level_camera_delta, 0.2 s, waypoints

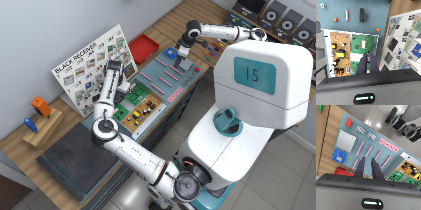R 237 965 802, -8 100 2, -32 0 -95, 24. L -72 1024 585, 0 100 0, -92 0 40, 11. Base. Camera 1109, 12 87 48, 99 -14 0

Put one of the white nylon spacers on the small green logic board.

R500500500 L500530500500500500490 B500500500
